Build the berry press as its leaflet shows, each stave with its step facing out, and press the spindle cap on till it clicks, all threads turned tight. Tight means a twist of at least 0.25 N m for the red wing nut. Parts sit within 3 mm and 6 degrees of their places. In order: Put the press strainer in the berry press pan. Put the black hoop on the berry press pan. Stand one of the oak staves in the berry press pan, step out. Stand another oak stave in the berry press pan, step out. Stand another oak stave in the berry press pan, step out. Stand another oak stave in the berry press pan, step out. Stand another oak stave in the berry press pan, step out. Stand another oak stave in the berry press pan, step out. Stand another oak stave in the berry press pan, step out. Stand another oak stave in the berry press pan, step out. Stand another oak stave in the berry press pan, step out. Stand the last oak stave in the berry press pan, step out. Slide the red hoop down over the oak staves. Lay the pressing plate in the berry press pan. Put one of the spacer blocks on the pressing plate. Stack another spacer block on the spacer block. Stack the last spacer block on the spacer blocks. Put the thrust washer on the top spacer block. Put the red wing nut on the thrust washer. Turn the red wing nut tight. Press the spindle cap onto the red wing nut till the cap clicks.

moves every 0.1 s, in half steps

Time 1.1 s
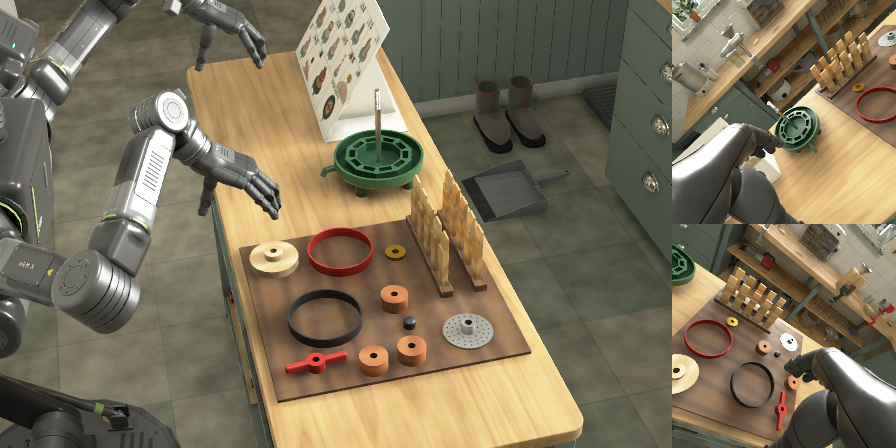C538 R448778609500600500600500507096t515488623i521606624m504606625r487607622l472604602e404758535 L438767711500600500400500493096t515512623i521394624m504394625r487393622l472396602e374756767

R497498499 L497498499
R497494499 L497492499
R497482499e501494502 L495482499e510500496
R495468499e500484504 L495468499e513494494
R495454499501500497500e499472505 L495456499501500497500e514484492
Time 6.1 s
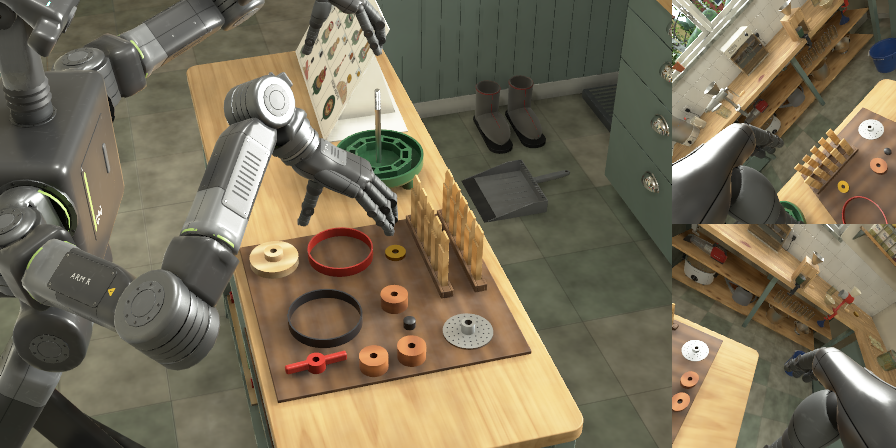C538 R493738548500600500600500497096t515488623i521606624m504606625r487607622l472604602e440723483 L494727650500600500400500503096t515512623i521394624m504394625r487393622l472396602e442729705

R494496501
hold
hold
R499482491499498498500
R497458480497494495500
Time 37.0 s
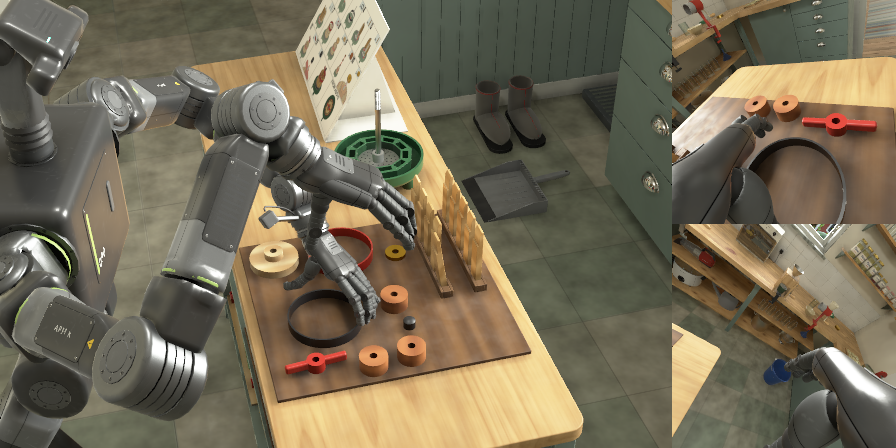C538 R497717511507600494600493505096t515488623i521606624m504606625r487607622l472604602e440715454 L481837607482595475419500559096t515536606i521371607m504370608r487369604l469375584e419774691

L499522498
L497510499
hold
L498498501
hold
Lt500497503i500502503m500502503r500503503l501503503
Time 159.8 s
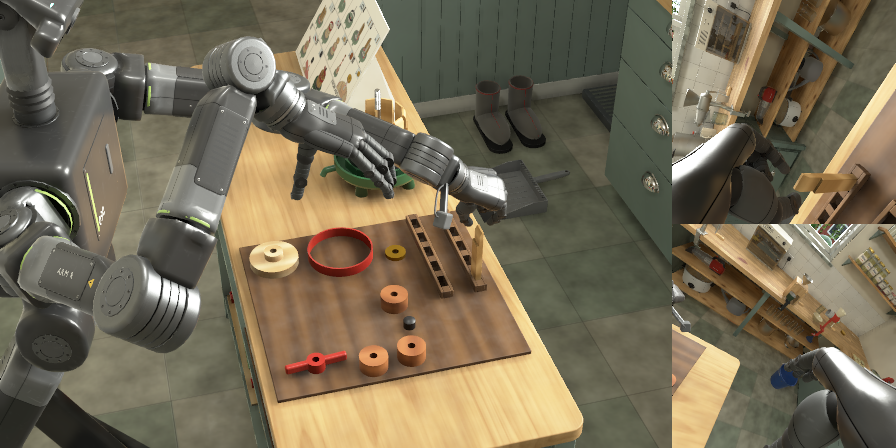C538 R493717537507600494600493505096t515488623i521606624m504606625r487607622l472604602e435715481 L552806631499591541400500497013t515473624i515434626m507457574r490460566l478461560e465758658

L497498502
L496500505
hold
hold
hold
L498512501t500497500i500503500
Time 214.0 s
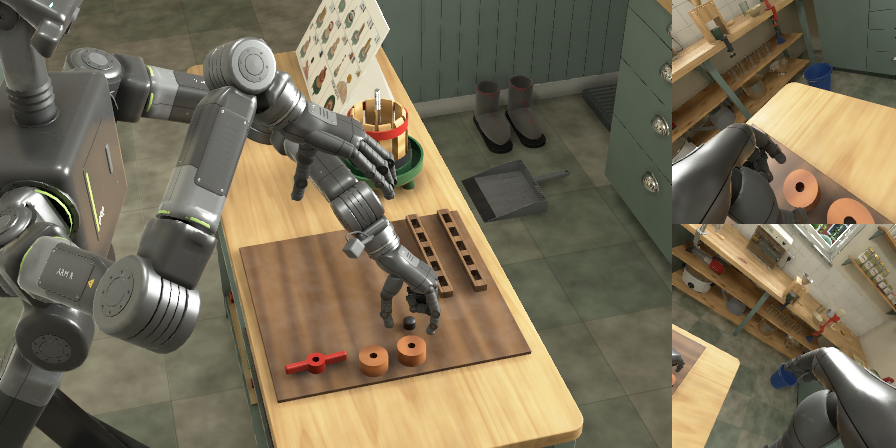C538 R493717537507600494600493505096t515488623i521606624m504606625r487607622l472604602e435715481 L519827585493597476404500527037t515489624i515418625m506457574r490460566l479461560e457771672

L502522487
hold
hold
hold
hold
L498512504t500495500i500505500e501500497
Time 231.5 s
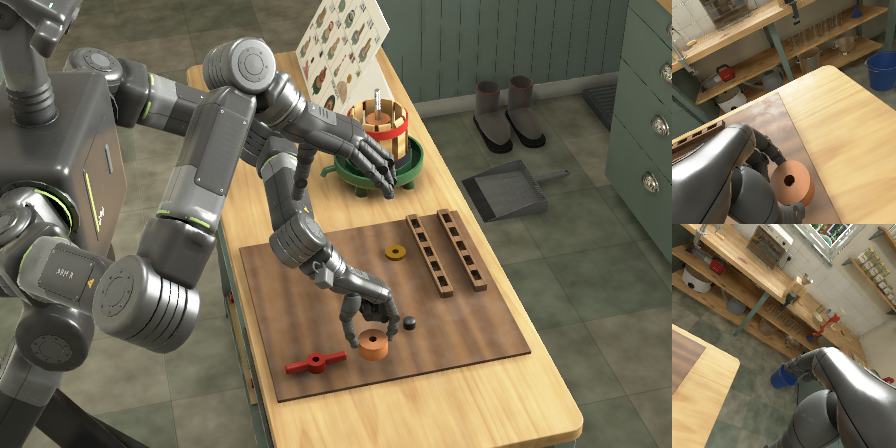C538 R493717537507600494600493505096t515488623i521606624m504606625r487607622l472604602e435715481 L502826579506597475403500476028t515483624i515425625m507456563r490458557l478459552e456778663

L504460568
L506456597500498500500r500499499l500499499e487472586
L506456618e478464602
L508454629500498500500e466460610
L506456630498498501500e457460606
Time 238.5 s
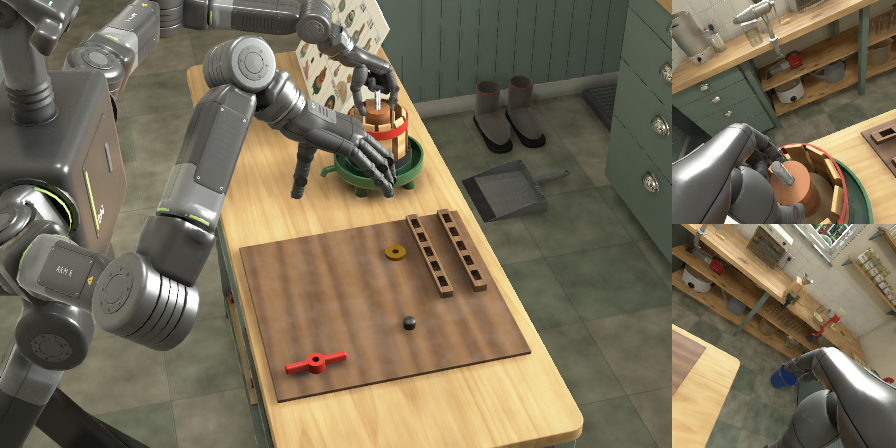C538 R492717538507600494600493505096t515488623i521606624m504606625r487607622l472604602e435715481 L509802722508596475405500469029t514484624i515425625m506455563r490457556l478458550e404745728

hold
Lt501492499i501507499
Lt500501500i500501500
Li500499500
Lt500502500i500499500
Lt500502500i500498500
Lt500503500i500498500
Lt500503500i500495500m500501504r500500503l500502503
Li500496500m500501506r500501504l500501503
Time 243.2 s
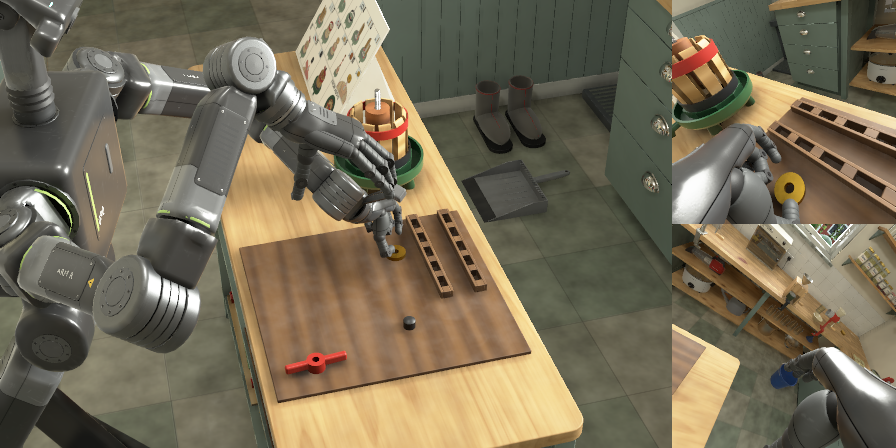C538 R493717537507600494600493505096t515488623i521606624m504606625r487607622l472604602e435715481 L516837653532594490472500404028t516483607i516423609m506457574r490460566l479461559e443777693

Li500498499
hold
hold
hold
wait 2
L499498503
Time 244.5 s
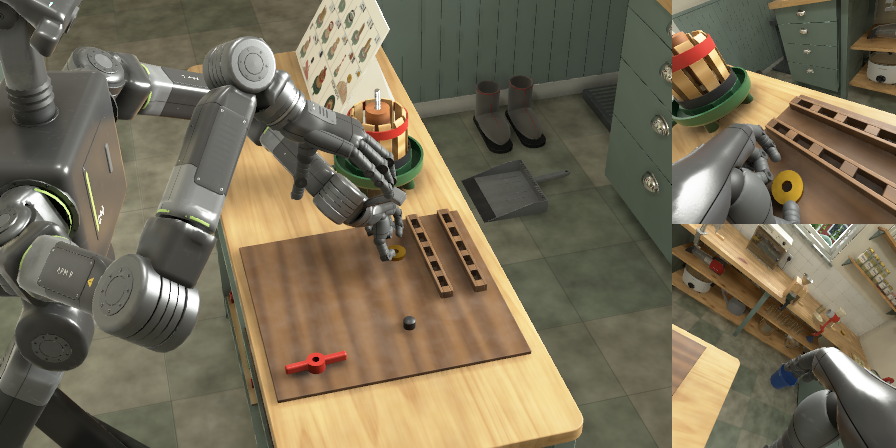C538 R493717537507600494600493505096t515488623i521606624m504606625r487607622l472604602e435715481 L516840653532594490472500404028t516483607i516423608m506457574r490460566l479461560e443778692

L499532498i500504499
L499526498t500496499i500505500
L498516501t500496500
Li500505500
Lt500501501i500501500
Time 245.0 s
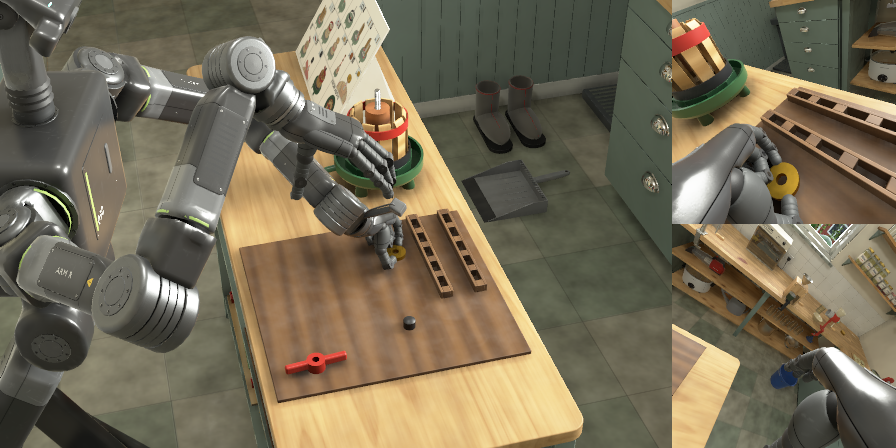C538 R492717537507600494600493505096t515488623i521606624m504606625r487607622l472604602e435715481 L516844653533594491472501404022t517479606i517428608m506457574r490460566l479461560e443781690

Lt499499500i500503499m500500498r500500498l500500498
Lm500500497r500500497l501500497
L497498499t500496499i501504499m500500497r500500497
L498482501m500500497r500500497l501499497
L498460501i501505499m500500497r500500497e506480510
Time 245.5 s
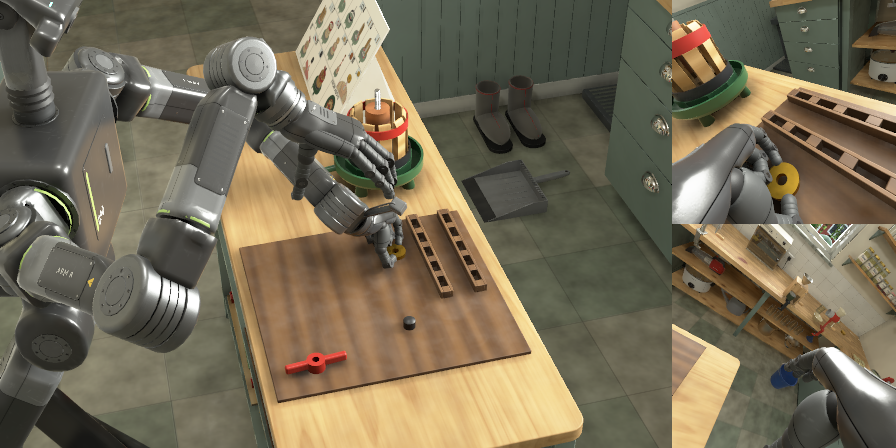C538 R493717537507600494600493505096t515488623i521606624m504606625r487607622l472604602e435715481 L516842653533594491473500404021t517478606i517429607m507456570r490460562l479460556e443781690

L498448501t500498500i500503500m500500497r500500497l500500498
L497450499m500500497r500499498l500499498
L497468499i500503499m500500499l500499499
hold
Lt500497499i501504499
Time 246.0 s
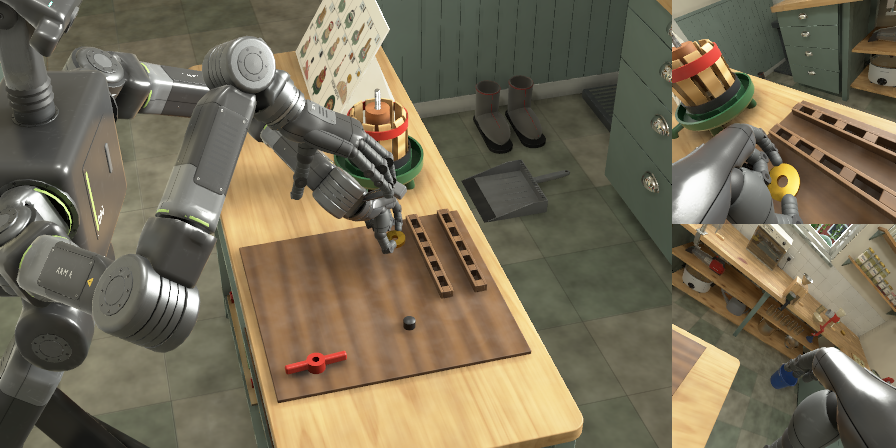C538 R492717537507600494600493505096t515488623i521606624m504606625r487607622l472604602e435715481 L516835653533594491473501404021t517478607i517429608m507456567r490459560l479459554e444777692

Lt500496499i501505499
L498498501m500499499r499499499l500500499
L497486511m500499498r499499498
L497462525498498501500t500495498
L495438550496498500500l500500499
L493420577494496501500m500500499r500499499e473452563
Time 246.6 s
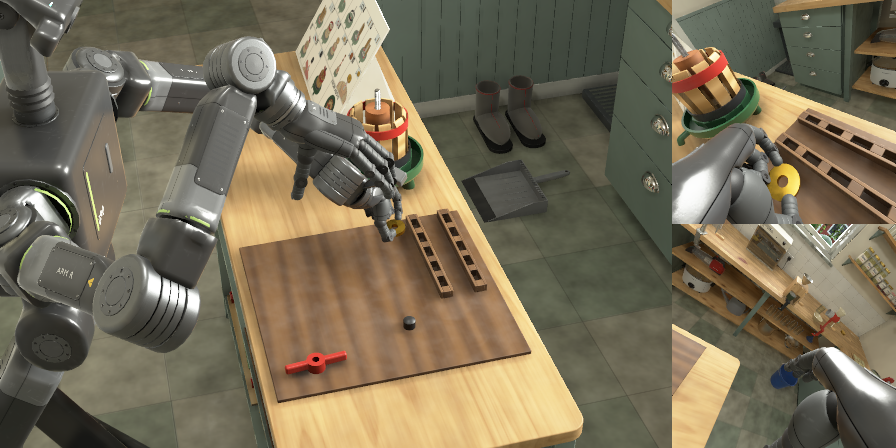C538 R493717537507600494600493505096t515488623i521606624m504606625r487607622l472604602e435715481 L516828658533594490473499404021t517478607i517429608m507455565r490458558l478459553e442774697

L491414597492496502500e464442571
L494410605493496504500
L496412608493496504500
L497414607494496501500
L497414607494496501500
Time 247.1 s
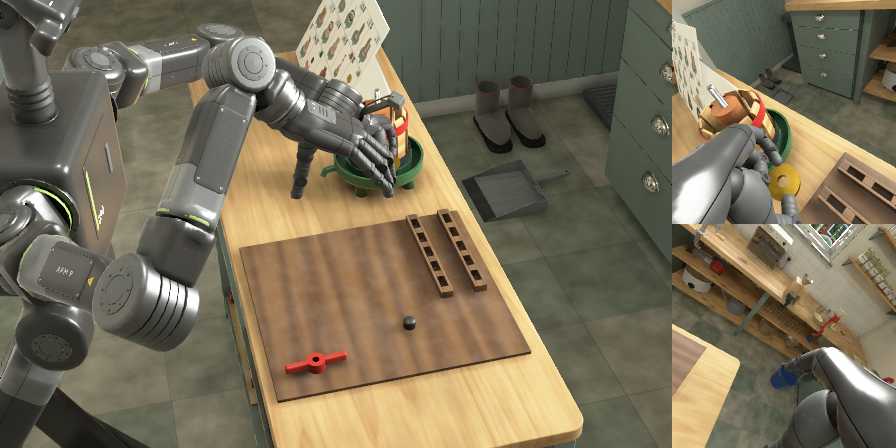C538 R492717538507600494600493505096t515488623i521606624m504606625r487607622l472604602e435715481 L515807683531594486477493403021t517478607i517429608m507455565r490457558l478459552e431760713

L495420606494496501500
L492428606494496501500e456454536
L486438604494496501500
L483446602494496501500
L479456597494496501500
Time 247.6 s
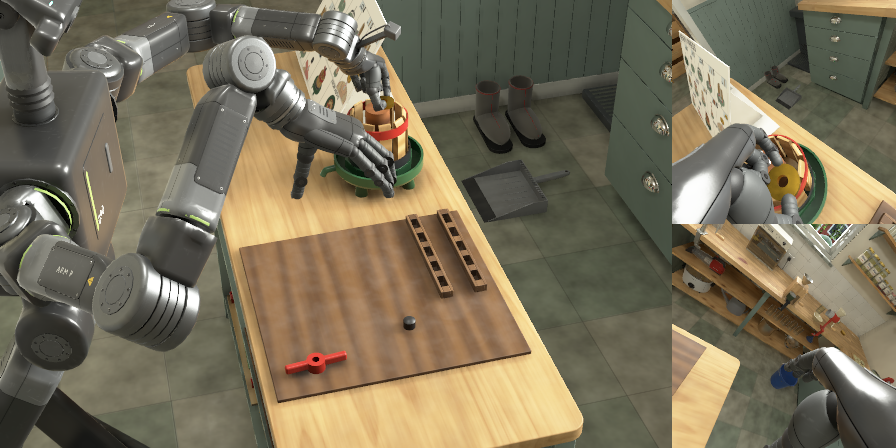C538 R493717538507600494600493505096t515488623i521606624m504606625r487607622l472604602e435715481 L513791710530594481480487403021t517478607i517429608m507455565r490457558l478459552e420750722

L481478577496496500500
L487506548
L493518519
L496510505
hold
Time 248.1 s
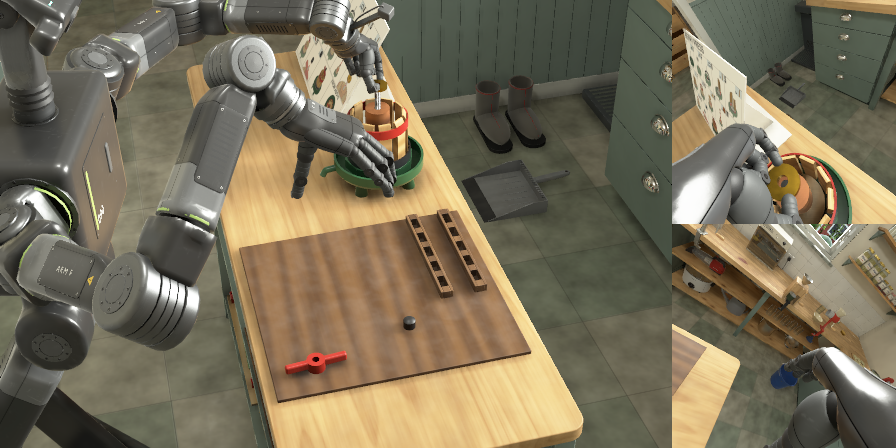C538 R493717538507600494600493505096t515488623i521606624m504606625r487607622l472604602e435715481 L511791722530593480482485403021t517478607i517429608m507455565r490457558l478459552e414749725

hold
hold
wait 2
L497498495
hold
L497496495
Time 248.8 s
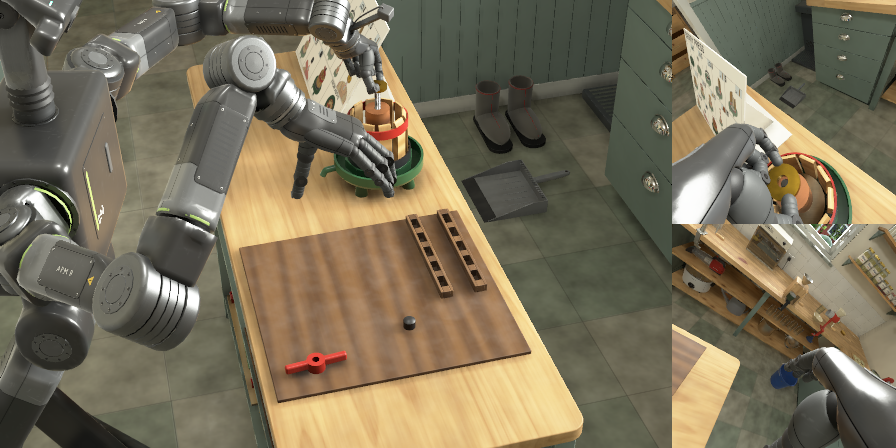C538 R493717538507600494600493505096t515488623i521606624m504606625r487607622l472604602e435715481 L510791721530593480482485403021t517478607i517429608m507455565r490457558l478459552e414749725

hold
hold
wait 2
L498500497501500502500
L498502497502500503500
L499506498
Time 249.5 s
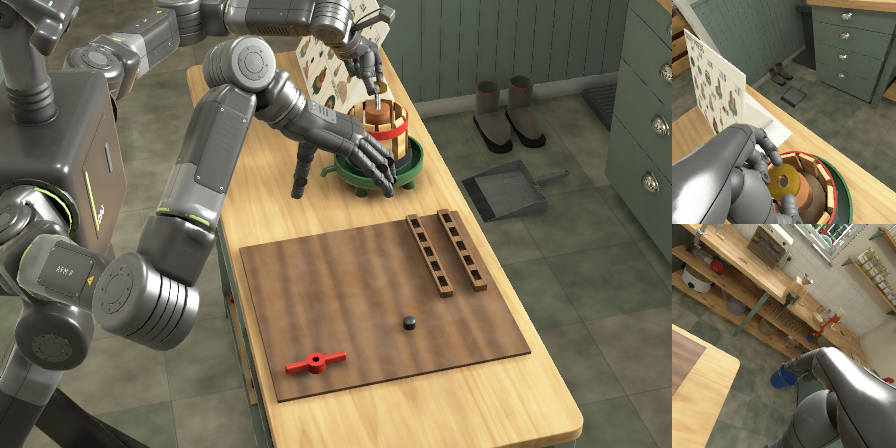C538 R493717538507600494600493505096t515488623i521606624m504606625r487607622l472604602e435715481 L510791721529594481482485403021t517478607i517429608m507455565r490457558l478459552e415749725

L497508499
L497510499
L496508498
L496508498
L496508498
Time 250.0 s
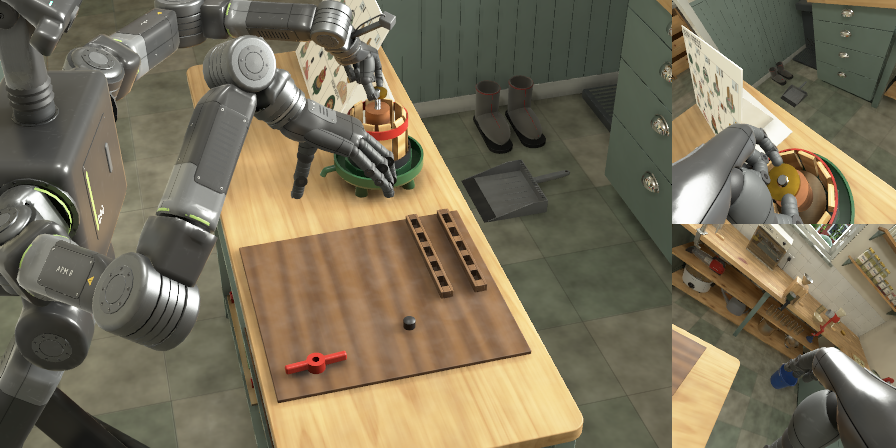C538 R493717538507600494600493505096t515488623i521606624m504606625r487607622l472604602e435715481 L510795721528594481482485403021t517478607i517429608m507455565r490457558l478459552e415750725

L497508499
L499508498
L499510498
L498510497
L496506498
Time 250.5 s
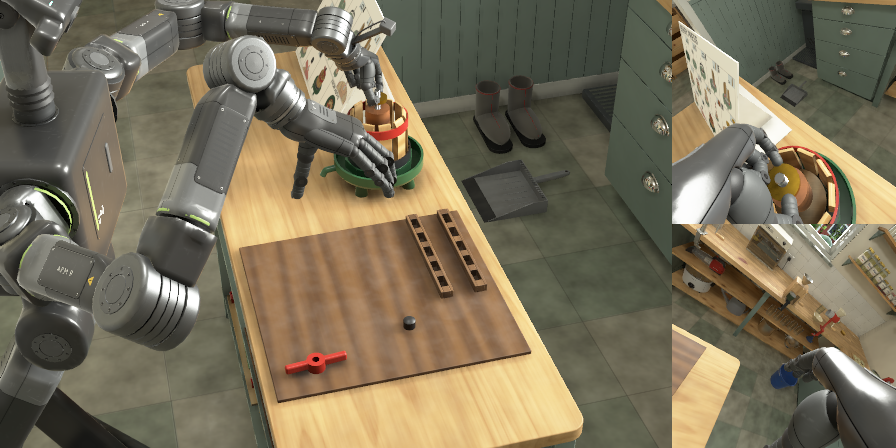C538 R493717538507600494600493505096t515488623i521606624m504606625r487607622l472604602e435715481 L510798721528594481483485403021t517478607i517429608m507455565r490457558l478459552e415751725

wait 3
Lt500498499i500503499
Lt500499500i500501500
Lt500501500i500499500
Lt500502500i500498500
Lt500503500i500497500
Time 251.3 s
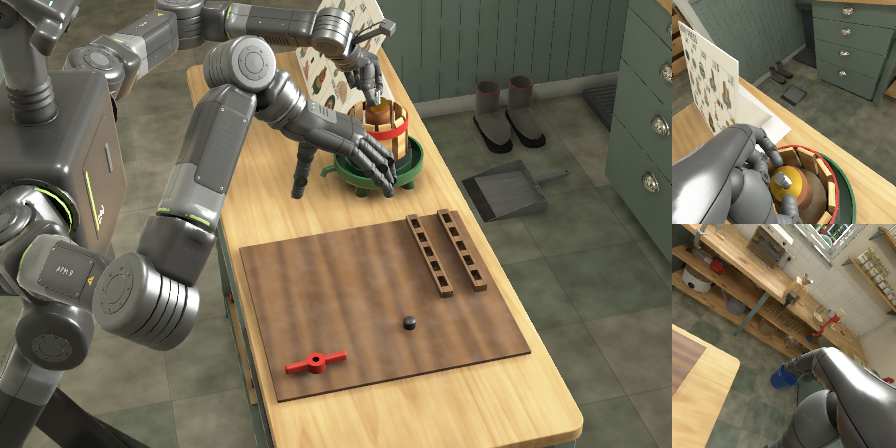C538 R493717538507600494600493505096t515488623i521606624m504606625r487607622l472604602e435715481 L510798721528594481482485403023t517479607i517428609m507455565r490457558l478459552e415751725

Lt499505500i499494499m500501504r500501503l500501502
Lm500500506r500502504l501502503
L499498498m500500506r500500504l501501505
Lm500500505r500499503
Lr500500502l500500503
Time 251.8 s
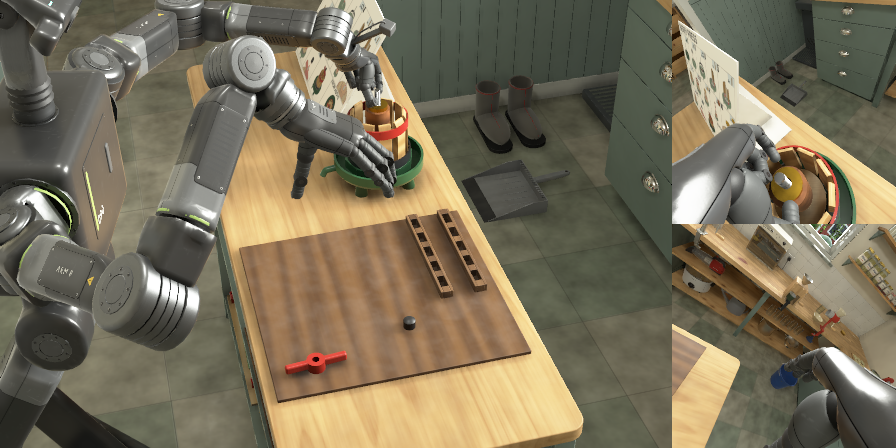C538 R493717538507600494600493505096t515488623i521606624m504606625r487607622l472604602e435715481 L510798721528594481482485403030t516484607i516422608m507456571r490458562l479461556e415751725

L498486497m500500502r500500502
L498460497l500500502
L497434495500502500500t500499500m500500501r500500501
L496422490500504500500r500501501
L495436468503516501500
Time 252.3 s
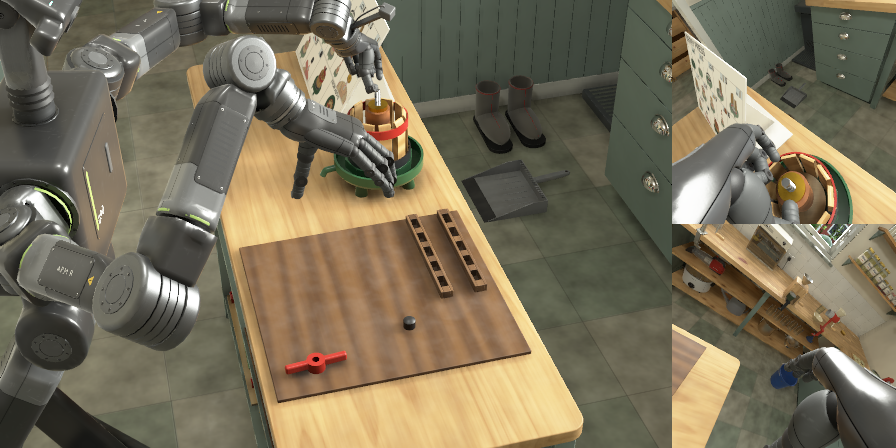C538 R493717538507600494600493505096t515488623i521606624m504606625r487607622l472604602e435715481 L510790721528594480482485403030t516484607i516422608m507456574r490458565l478461559e415749725

L491472428504536502500r500501501
L489504394505552504500e498496501
L491520377506560506500e502502499
L487524372506564506500e513504494
L485528368505566504500
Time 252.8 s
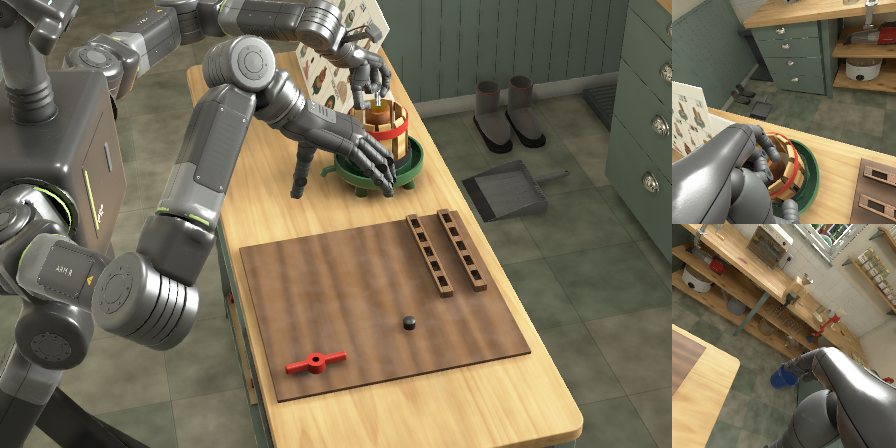C538 R492717538507600494600493505096t515488623i521606624m504606625r487607622l472604602e435715481 L508787696515596475443488419029t516483607i516422608m507456574r490460566l478461560e416748724

L483534368507568503500
L480534372508568502500
L477538374508568502500
L474540373507568500500
L472540374506568499500
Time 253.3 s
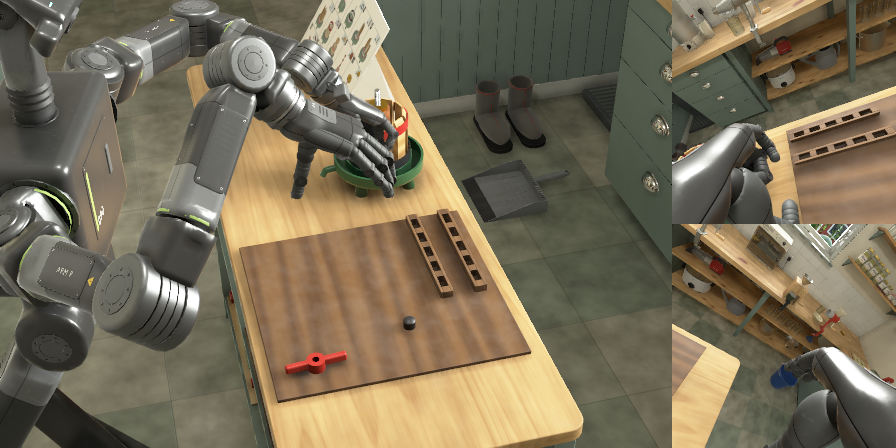C538 R493717538507600494600493505096t515488623i521606624m504606625r487607622l472604602e435715481 L503796667500597478409490459029t516483607i516422608m507456574r490460566l478461560e422754721

L471542375508568498500e539524472
L471544375508568498500e545526466
L470544378507568496500e544528464
L468546382507566496500e545532459
L465546381506566494500
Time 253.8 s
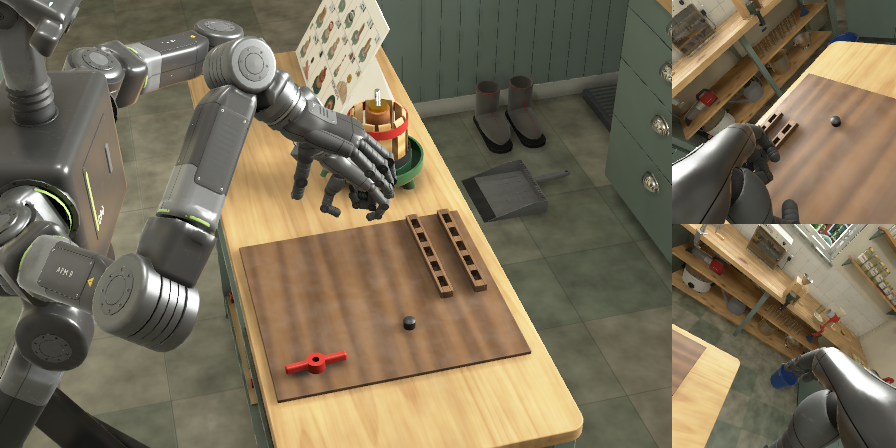C538 R493717537507600494600493505096t515488623i521606624m504606625r487607622l472604602e435715481 L495809633491599489403494522029t516483607i516422608m507456574r490460566l478461560e433761712

L467544384505564492500
L468542386503564493500
L468542390503562493500
L467544392502560492500
L465544397502556492500e540522436
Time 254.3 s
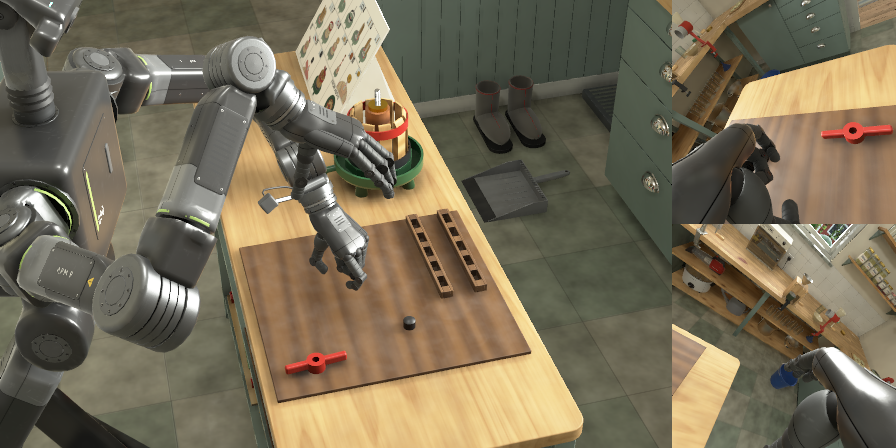C538 R493717537507600494600493505096t515488623i521606624m504606625r487607622l472604602e435715481 L487821605493600498429497570029t516483607i516422608m507456574r490460566l478461560e444769697

L465542400500554493500
L466540406500552493500
L467542412500548493500
L472540428499540494500
L480538451497526495500
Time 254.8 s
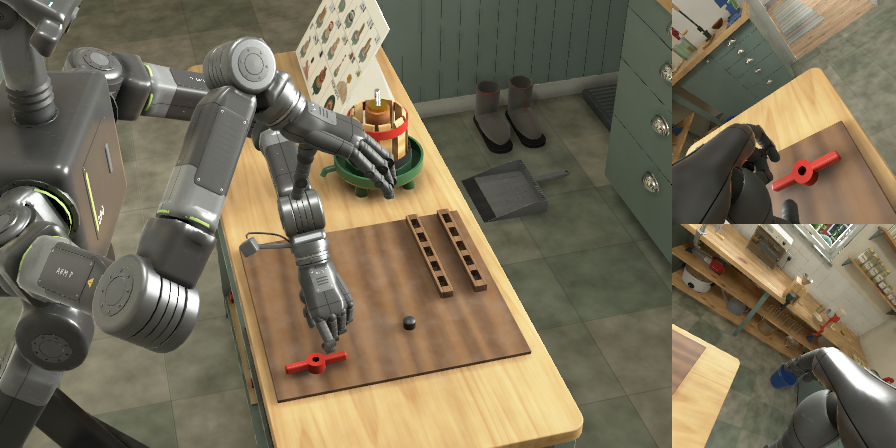C538 R493717537507600494600493505096t515488623i521606624m504606625r487607622l472604602e435715481 L479832582498600501465499594029t516483607i516422608m507456574r490460566l478461560e453775680

L488532477498514497500
L495516491
hold
hold
hold
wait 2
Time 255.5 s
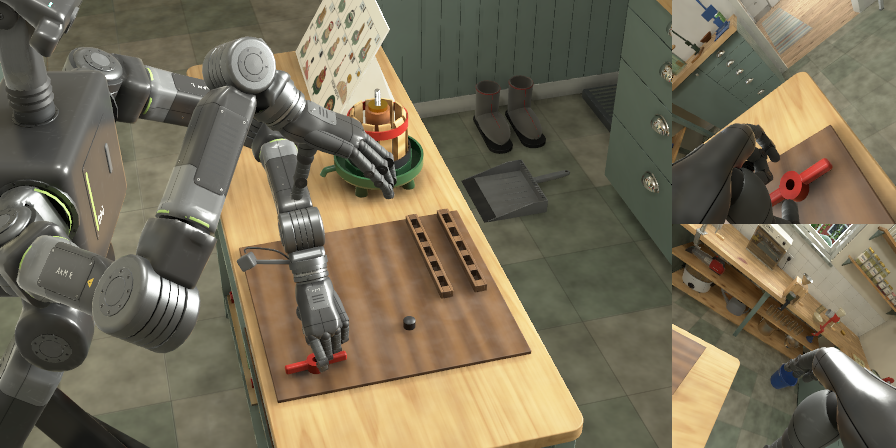C538 R493717537507600494600493505096t515488623i521606624m504606625r487607622l472604602e435715481 L478836578500600500471500596029t516483607i516422608m507456574r490460566l478461560e453777677

L498498504
L499498505
hold
hold
hold
L499510503t501494499i500505500
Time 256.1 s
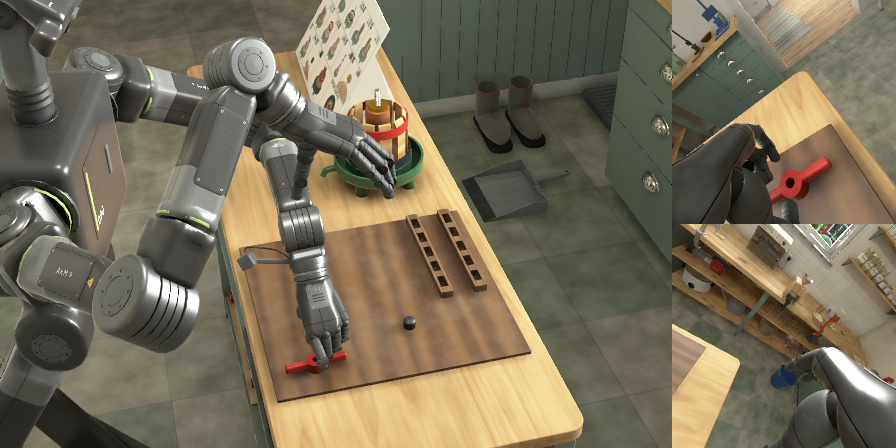C538 R493717537507600494600493505096t515488623i521606624m504606625r487607622l472604602e435715481 L478836579500600500471500596029t516483607i516422608m507456574r490460566l478461560e453777677

L499522503
L498528504i501505500
L498524504i501505500
Li500505500
L498504501i500505500
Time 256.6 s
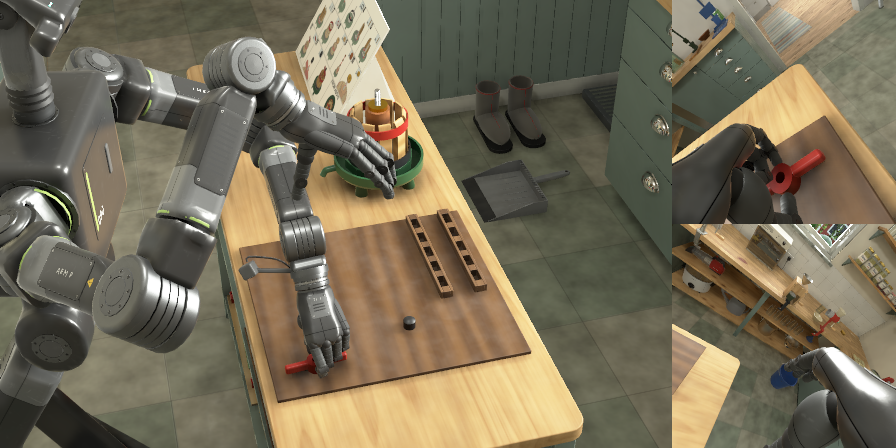C538 R493717537507600494600493505096t515488623i521606624m504606625r487607622l472604602e435715481 L478842579500600500471500596019t517477606i517430608m507456574r490460566l478461560e451779677

Lt501497501i500499500
Li500498500
Lt500499500i500501500
Lt500499499i501505499m500500499l501500499
Lt500496498i501508498m500500497r500500497l501500497
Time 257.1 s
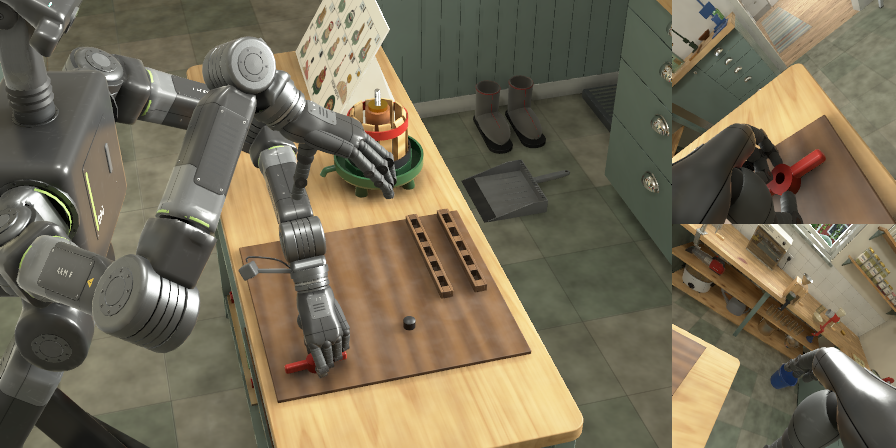C538 R493717537507600494600493505096t515488623i521606624m504606625r487607622l472604602e435715481 L478842579500600500471500596017t517476606i517432608m507456574r490460566l479461559e451779677

L498494501t500493498i501508497
L498476501m500500497r500500497l501500497
L498456501t501492497i502508497m500500497r500500497l501500498
L498446501i501508497m500500497l500500498e515470505
L498450501t501492497m500500497r500500497l500500498
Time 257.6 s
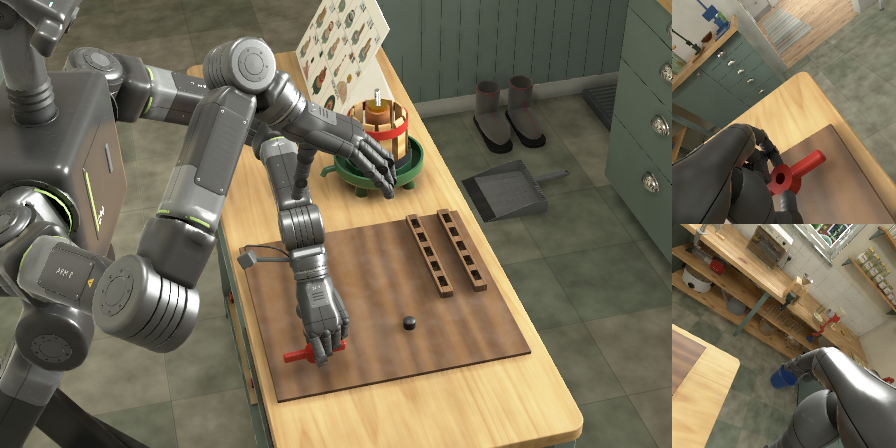C538 R493717537507600494600493505096t515488623i521606624m504606625r487607622l472604602e435715481 L478835579500600500471500596016t517475606i517433608m507456568r490460561l479461555e453776678

L499468503m500500497l500500498
Lm500500497r500499497l500499498
hold
L498496501m500500497r500499498l500499498
hold
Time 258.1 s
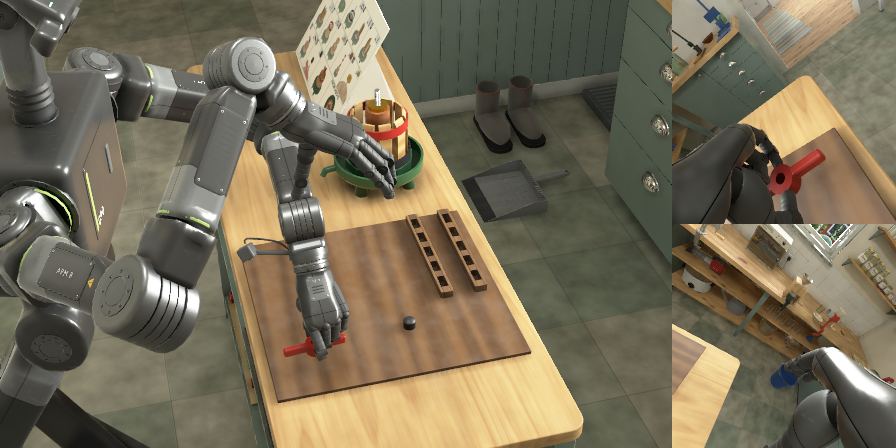C538 R493717537507600494600493505096t515488623i521606624m504606625r487607622l472604602e435715481 L478832579500600500471500596016t518475606i517433608m507456564r490459557l478459552e454774678

L501488513500494500500
L506474536500484500500m500499499r499499499l500499499
L514462569500468500500
L521454600500454500500
L526454623502446499500
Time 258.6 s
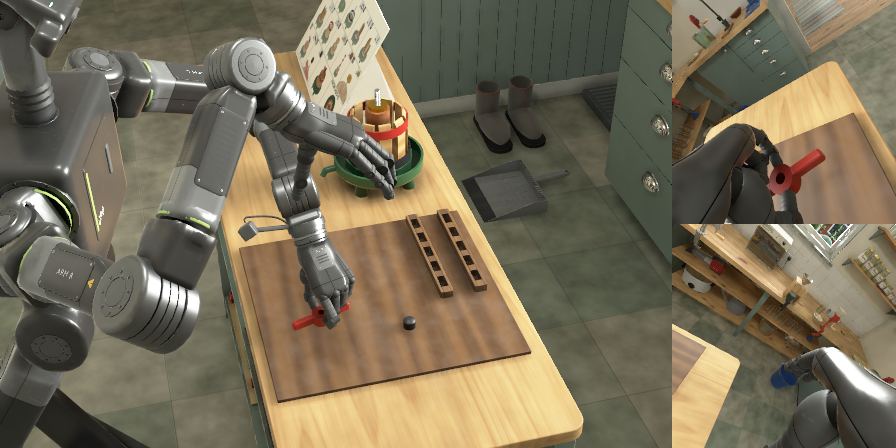C538 R493717537507600494600493505096t515488623i521606624m504606625r487607622l472604602e435715481 L482825594500600500448500585016t518475606i517433608m507455563r490458556l478458551e449772689

L528454630502446499500
L528456630502448499500
L527458629500454500500e442460578
L525458630501458502500e440454574
L525456630501460502500e439452565
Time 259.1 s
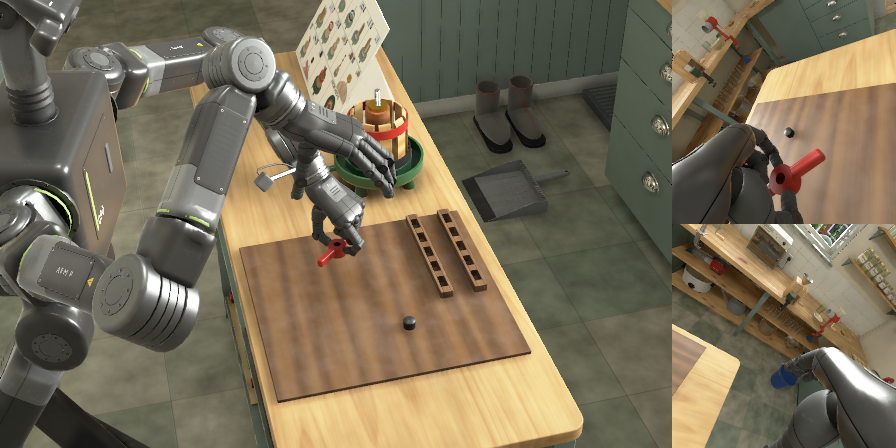C538 R493717537507600494600493505096t515488623i521606624m504606625r487607622l472604602e435715481 L489814627500600500418500557016t518475606i517433608m507455563r490458556l478458551e435763710

L525456633503462501500e436454560
L524456631502464499500e437456550
L524458631502466499500e435456547
L524456628500468500500
L524456628500468500500
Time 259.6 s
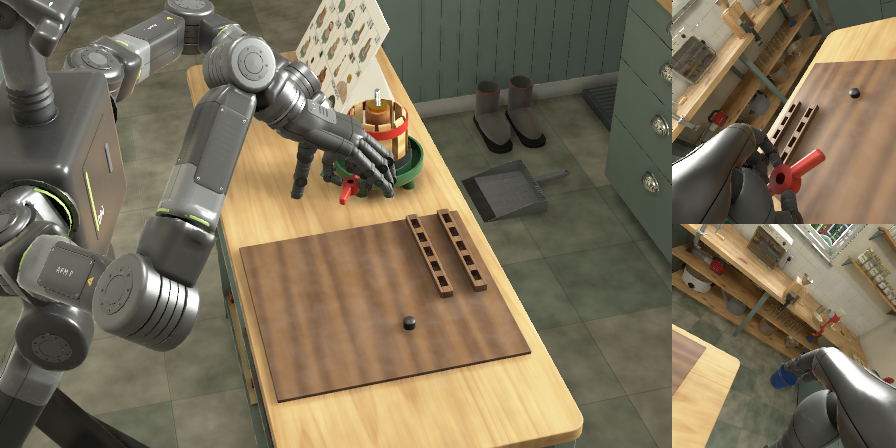C538 R493717538507600494600493505096t515488623i521606624m504606625r487607622l472604602e435715481 L496804660500600500404500529016t518475606i517433608m507455563r490458556l478458551e418752723

L523458626503468501500
L524458624503468501500
L524458619502468499500
L522458617500468500500
L521460616500468500500
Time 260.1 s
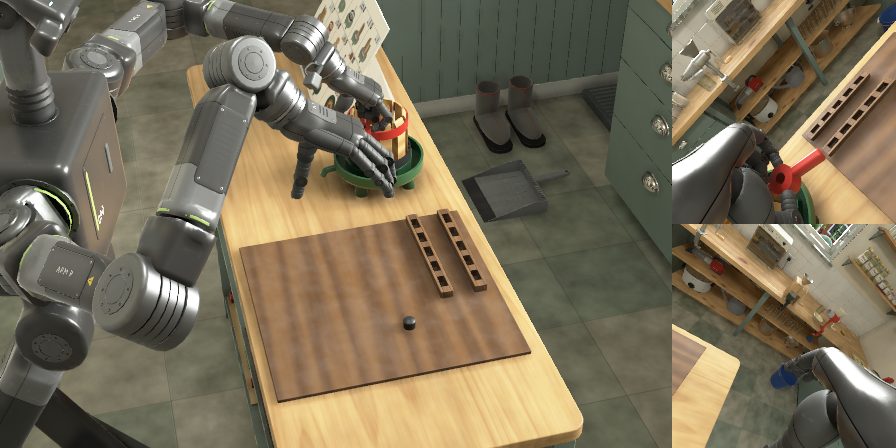C538 R493717538507600494600493505096t515488623i521606624m504606625r487607622l472604602e435715481 L502795692499600500400499502016t518475606i517433608m507455563r490458556l478458551e408746727

L522460613502468499500
L523460608502468499500
L524462600503468501500
L524466593503470501500
L518482576502474499500
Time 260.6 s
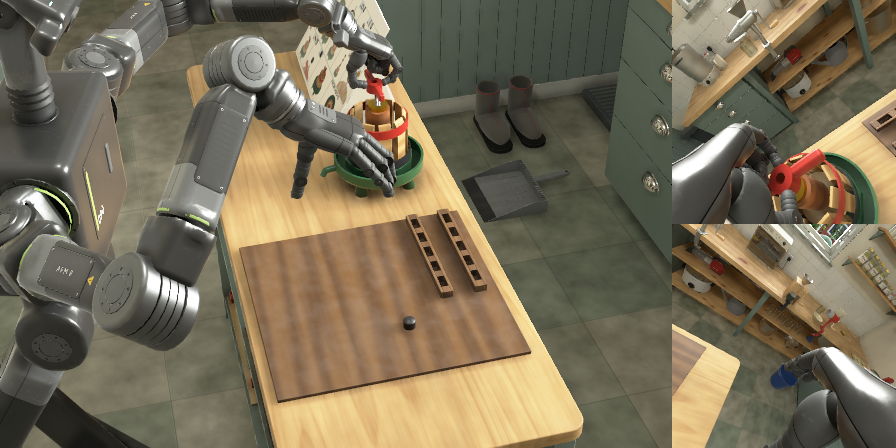C538 R493717538507600494600493505096t515488623i521606624m504606625r487607622l472604602e435715481 L509787718499600501403499475016t518475606i517433608m507455563r490458556l478458551e408745727

L509506546502484499500
L503516520502492499500
hold
hold
hold
